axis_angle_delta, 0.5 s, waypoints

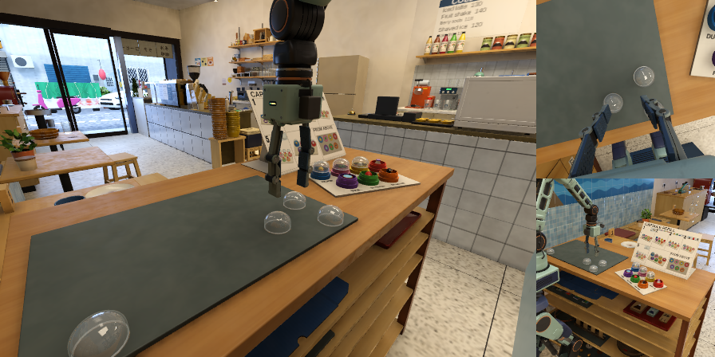R 445 -36 96, 1 -1 -100, -4 -100 1, 66. Base. Camera 135 304 272, 69 -63 -35, -67 -74 1

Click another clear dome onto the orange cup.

position: -0.5 3.9 -1.8; rotation: 0.07 0.05 1.00 4.4
base: 0.0 0.0 0.0
